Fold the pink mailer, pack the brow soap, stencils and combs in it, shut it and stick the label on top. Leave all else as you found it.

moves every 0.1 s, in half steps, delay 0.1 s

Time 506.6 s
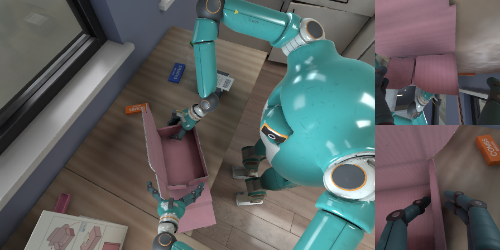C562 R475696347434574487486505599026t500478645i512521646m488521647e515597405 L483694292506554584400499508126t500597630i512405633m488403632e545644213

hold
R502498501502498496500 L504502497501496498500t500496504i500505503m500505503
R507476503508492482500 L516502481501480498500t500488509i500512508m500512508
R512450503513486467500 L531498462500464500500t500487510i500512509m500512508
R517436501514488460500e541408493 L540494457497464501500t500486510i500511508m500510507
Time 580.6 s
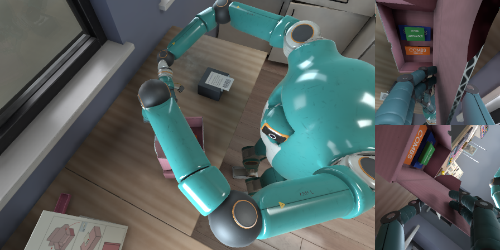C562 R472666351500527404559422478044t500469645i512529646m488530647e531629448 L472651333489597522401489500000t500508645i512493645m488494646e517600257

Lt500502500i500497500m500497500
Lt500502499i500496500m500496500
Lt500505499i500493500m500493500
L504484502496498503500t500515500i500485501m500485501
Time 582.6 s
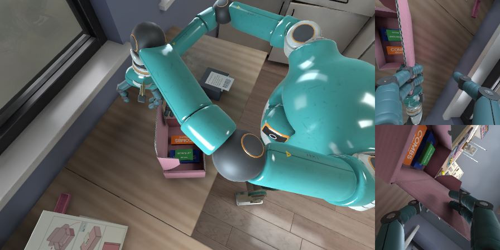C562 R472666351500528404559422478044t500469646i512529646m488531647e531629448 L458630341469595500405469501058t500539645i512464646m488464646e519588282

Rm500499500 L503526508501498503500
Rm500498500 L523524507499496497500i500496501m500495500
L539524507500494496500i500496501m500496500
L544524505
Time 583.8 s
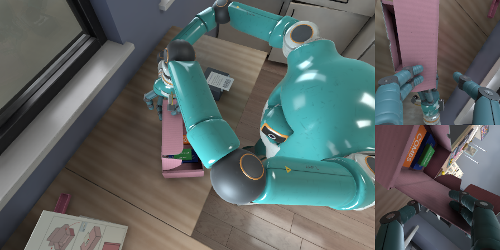C562 R472666351500528404560423478046t500467646i512529646m488531646e531629448 L475645342472596500404472498058t500539645i512464647m488463647e518590272

Li500494500m500494500
hold
Rt500504499
R499500502499498506500 Li500496501
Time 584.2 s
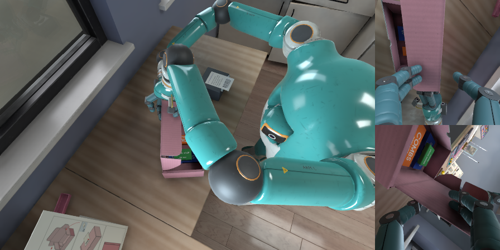C562 R472666351500528404560423478045t500467646i512529646m488530647e531629448 L475646342472596500404472498061t500539645i512461646m488461647e518590272

R501500503499490530500 L501506498
R503502504499484550500t500504499 L501504498m500498500
R505504503500482557500t500501500m500497499 Lm500501500
R505500504500482557500t500499501m500498499 Lm500503500
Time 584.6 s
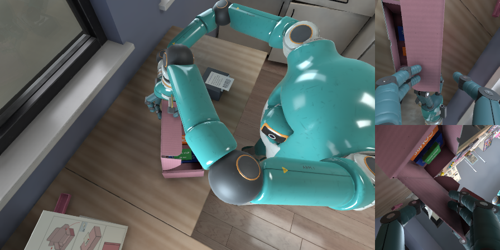C562 R473666352501527404583446486040t500471645i512529646m488527646e532632449 L475646342472596500404472498063t500539645i512461647m488458647e518590272

R506492507498482556500t500498501 Li500498500
R508484515498482556500m500501500 Lm500503500
R511474523500484557500
R508476535502488543500 Li500499501
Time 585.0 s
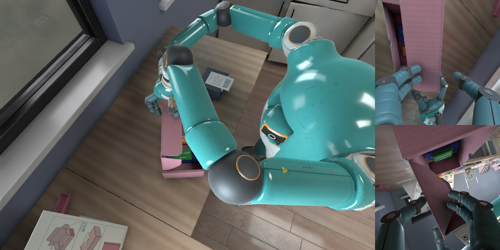C562 R475663355502528404599486498042t500469645i512529646m488527646e535634452 L475646342472596500404472498062t500539645i512460646m488461647e518590272

R503504550507498508500m500502501 Li500500501
R496530560512506479500m500502501 Lm500502500
R494540565515510467500m500502501 Lm500501500
R490536555517514464500
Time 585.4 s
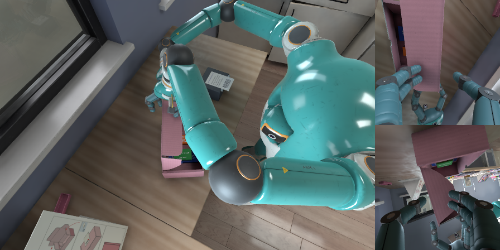C562 R475667367502535406598480495043t500469645i512529646m488529647e539631455 L475646342472596500404472498061t500539645i512460647m488462647e518590272

R483528532520522457500m500501500e495468497 Li500501500
R476520509524530449500e484460486
R472514503525532446500e477458478
R471514502525532446500 Li500501500
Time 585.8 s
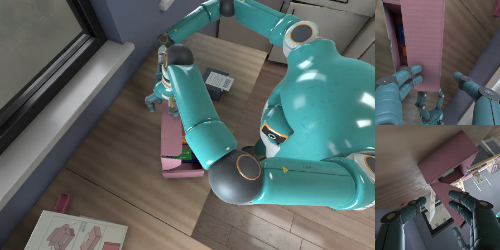C562 R471671372499547412585453474043t500469645i512529646m488530647e537626454 L476646342472596500404472498060t500539645i512461647m488462647e518590272

R472518503525532446500
R471516502526532448500
R471516500527532447500
R474516499525532446500 Lm500499500
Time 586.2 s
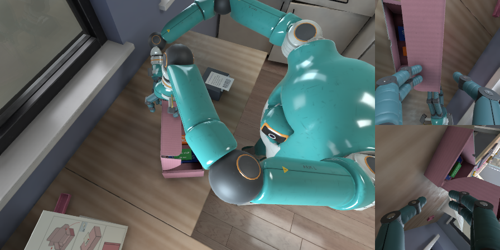C562 R464675373503565424547432444043t500469645i512529646m488530647e529617445 L475647342472596500404472498060t500539645i512462646m488462647e518590272

R477516498525532446500
R481524484521528455500
R487540452514516475500
R495554427504504491500
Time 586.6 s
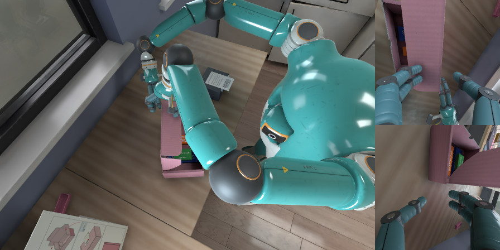C562 R460680370510573432514431429043t500469645i512529646m488530647e523616436 L475647342472596500404472498060t500539645i512462646m488462647e518590272

R502556415501500498500
R510548421
R520532434
R520516457
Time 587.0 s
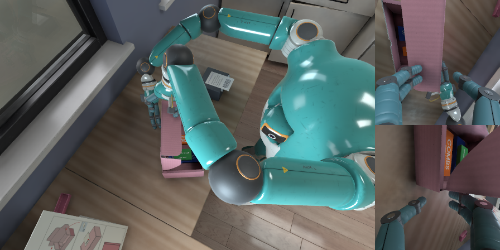C562 R462691352512573433512432428043t500469645i512529646m488530647e517622425 L475647342472596500404472498060t500539645i512462646m488462647e518590272

R510506478
L500502500i500501501
Ri500502501
hold
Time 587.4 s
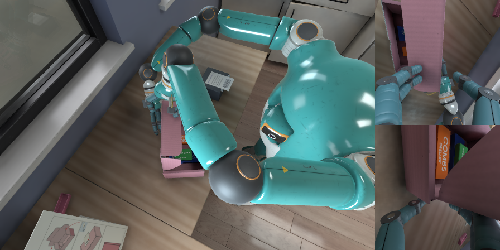C562 R463692349511573433512432428043t500469645i512528646m488530647e516622424 L475647342473596499404473498060t500539645i512462647m488462647e518590272

Ri500503501
R504500500 L513512500501500494500
L529524498501498483500
Ri500503501 L540534499502498477500i500499500
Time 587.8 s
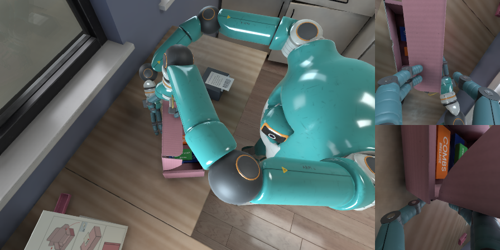C562 R463692349511573433512432428043t500469645i512529647m488530647e517622424 L479649342478598499402478498059t500539645i512463647m488462647e518591272

L543538498502498477500
L540540499500500482500i500498500
R503500499i500503500 L538544500499500488500i500498500
L538546500501500494500
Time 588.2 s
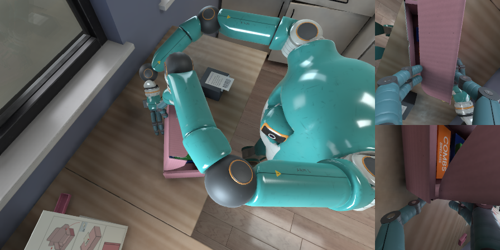C562 R463692349511573433512432428043t500469645i512530647m488530647e517622424 L487657342491600499400491497060t500539645i512462647m488462647e516596272

L536546499501500494500
L529548498501500498500i500499500m500501500
L522548499499500506500t500500501i500499500m500501500
Ri500502500 L515546501499498511500t500496500i500504500m500504500
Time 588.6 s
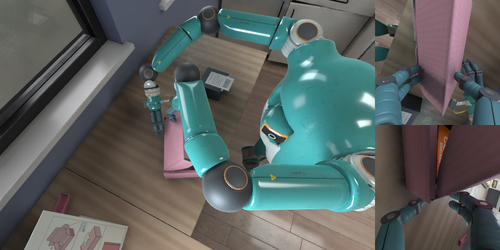C562 R464692349511573433512432428044t500469645i512530647m488530647e517622424 L493666342491600500400491497065t500541645i512459647m488460647e515599270

L512548499500498513500t500493500i500507500m500506500
L509536500500500509500t500492499
hold
L501508498500500500500m500505499
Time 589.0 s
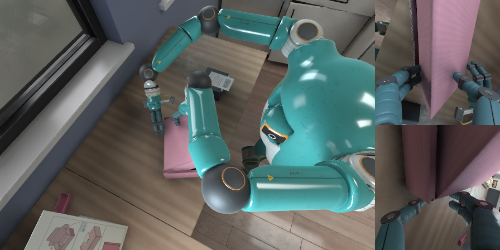C562 R464692349511573433512432428044t500469645i512530647m488530647e517622424 L495672343484599500401484497060t500538645i512461647m488461647e515601270

hold
Ri500501500
Li500504499
L504512497500500504500
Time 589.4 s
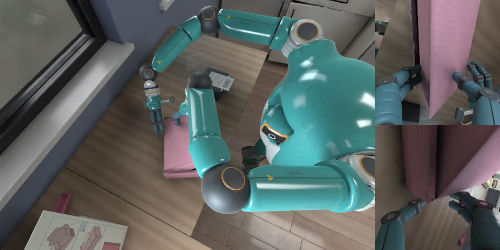C562 R464692349511573433512432428044t500469645i512530646m488530647e517622424 L495672343484599500401484497059t500538645i512462647m488462646e515601270

L507524499499498513500t500498500m500503500
L512534499498498514500t500499501i500502500m500502500
L513536500499500511500t500501501m500501500
L510528498500500504500i500501500
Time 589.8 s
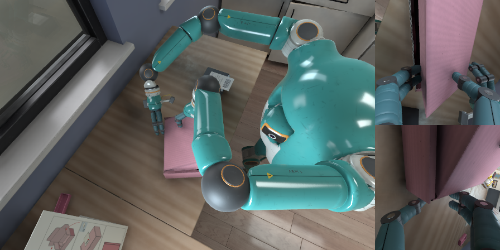C562 R464692349511573433512432428044t500469645i512530646m488530647e517622424 L497676343475597499403475497059t500537645i512461647m488461647e515601270

Lm500501500
L501508498
Ri500501501 Lt500499500i500505499m500504499
Lt500497500i500507499m500507499
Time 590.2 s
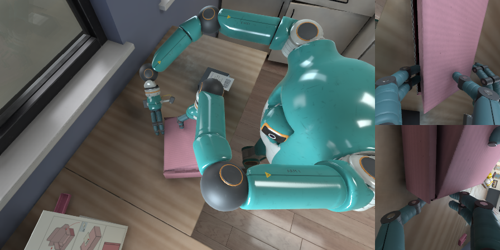C562 R464692349511573433512432428044t500469645i512530647m488530647e517622424 L498679343474596499404474497062t500538645i512460647m488460647e514602271

L499504497500500496500
L502508496500500471500
L505512498501500445500
Ri500501500 L507516499504500444500i500503500m500503500
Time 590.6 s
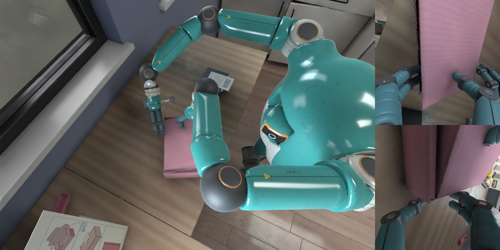C562 R464692349511573433512432428044t500469645i512530647m488530647e517622424 L499679343492600499400492497060t500539645i512462646m488462646e514606270

L505518498504500458500t500497500i500502500m500502500
L504514500503500475500i500502500m500502500
Ri500501499 L504504500501500489500t500502500i500498500m500498500
hold
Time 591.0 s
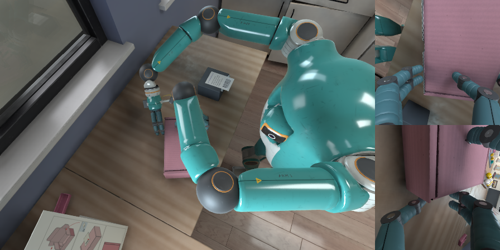C562 R464692349511573433512432428044t500469645i512530647m488530647e517622424 L500682343512599501401512496057t500537645i512464646m488464646e513611271

hold
R487490509500498500500 L498488499
R478474518t500504500i500497500m500496500 L498470499499498502500t500497500i500504500m500504500
R480442528500498500500t500505500i500496500m500495500 L497440492498492510500t500495500i500505500m500505500
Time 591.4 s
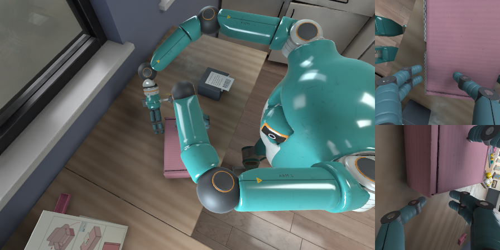C562 R461689351512573433513432428043t500470645i512531646m488529647e516621424 L500679342512599501401512496059t500539645i512462646m488462646e513609271

R488422536501498503500t500505500i500496500m500495500 L493422481496486518500
R497426534505490513500t500504500i500496500m500496500 L480434453495486520500t500495500i500505500m500505500
R507450523510480525500i500496500 L469462426496486518500t500499500i500501500m500501500
R508470511518472537500i500499500e514446513 L460478411496486518500t500492498i500506499m500506499
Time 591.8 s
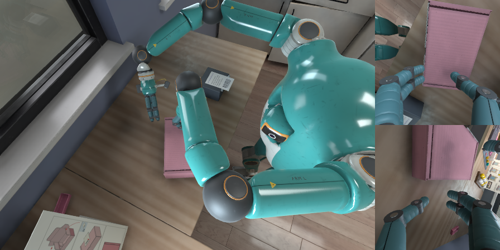C562 R460675358510577437525437427032t500475645i512526646m488524647e519612428 L496666333498600498401498486049t500533645i512468646m488468646e516599262

R508480506520466547500t500507498i500495499m500494499 L457480407496486518500t500498500i500502500m500502500
R511484505523462550500t500502500i500499500m500499500 L458480410496486518500t500492499i500506499m500506499
R513488506523462550500t500499500i500498500 L461480413496486518500t500501501i500499501m500499501e530480437
R512488503521462550500i500500501 L459480412496486518500i500499501m500499501e532480440
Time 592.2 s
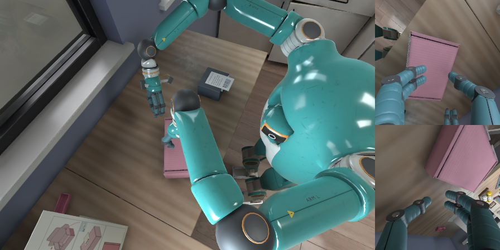C562 R462671359495587451563465430027t500478645i512523646m488522646e523601431 L486661313485599495404484476039t500528645i512472646m488472646e522595247

R511490505521462550500 L458480410496486518500
R513486506523464550500 L458480410496488518500
R515490505523464550500 L462482416494488517500
R513490506521462550500 L476490447
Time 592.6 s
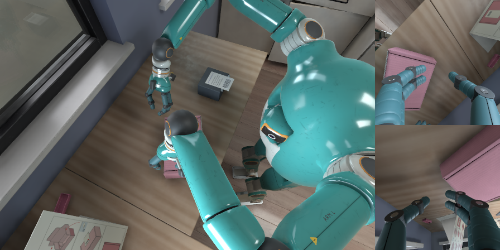C562 R464669361473588462586504449030t500476645i512523647m488522646e528592434 L477657294472596490410471468044t500530645i512470647m488470647e529593235

R512492508521462550500 L492496483498498504500
R512492508523464550500
R514490507523462550500
R514490507523462550500
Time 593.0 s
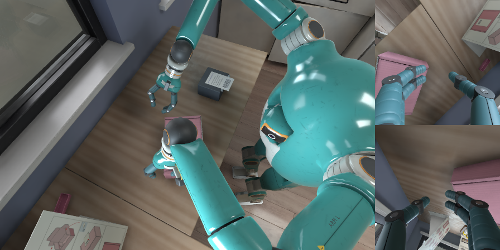C562 R466667362454582466588539474030t500476645i512523647m488522646e532587436 L476657292471595489411469467044t500531645i512470647m488470647e530593233

R512492508521462550500
R509492509520462551500e517526539
R509490509522462552500e518532542
R510488507522462552500e518548546
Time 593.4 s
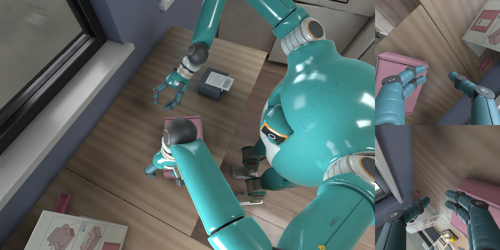C562 R469664364434565461567574510030t500476645i512523647m488522646e537590445 L476656292471595489411469467044t500531645i512470647m488470647e530593234

R510492507519464549500e520562551 L501502498
R505496504512478530500e514544535
R501496503
R498498499501498503500
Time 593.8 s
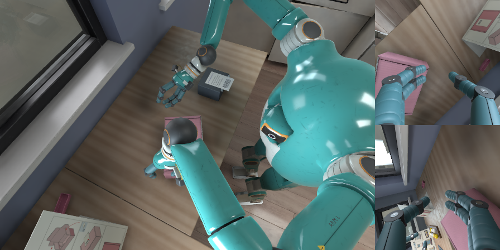C562 R470663365428553456545585528030t500476645i512523647m488522646e540599452 L476656292471595489411469467044t500531645i512470647m488470647e530593233

hold
hold
B499500499
B495502493
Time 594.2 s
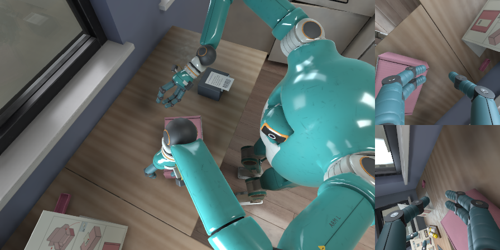C562 R470663365428553455545585528030t500476645i512523647m488522646e540599452 L476657292471595489411469467044t500531645i512470647m488470647e530593234

B488506482
B479510468
B470515455
R507496499 B463518444
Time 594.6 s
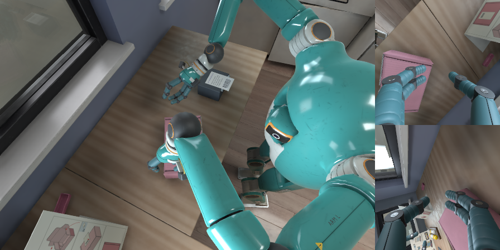C562 R478663371425553460547585525030t500476645i512523647m488522646e551599453 L479657298471595491409469473044t500531645i512470647m488470647e530593235

B458521436
B455524430
B453526426
B451526424
